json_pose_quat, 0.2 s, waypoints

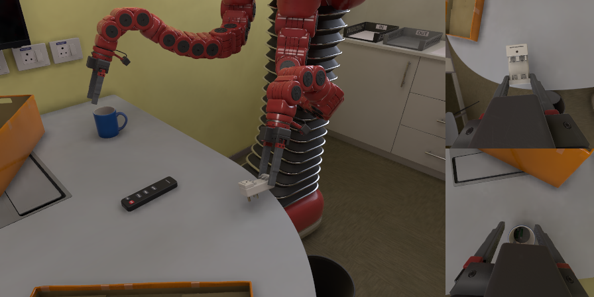R 778 -106 904, 42 4 -91, -6 -100 -7, 66. L 516 512 823, 46 31 -83, -15 -90 -42, 43. Camera 1009 1027 1344, -48 -71 -52, -83 56 0
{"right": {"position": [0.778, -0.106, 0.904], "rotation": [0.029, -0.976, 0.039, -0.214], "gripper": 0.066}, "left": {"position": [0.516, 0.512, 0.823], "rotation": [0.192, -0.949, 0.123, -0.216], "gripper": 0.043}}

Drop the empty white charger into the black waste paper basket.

{"right": {"position": [0.780, -0.107, 0.906], "rotation": [0.028, -0.975, 0.039, -0.216]}, "left": {"position": [0.459, 0.557, 0.824], "rotation": [0.203, -0.955, 0.125, -0.177], "gripper": 0.033}}
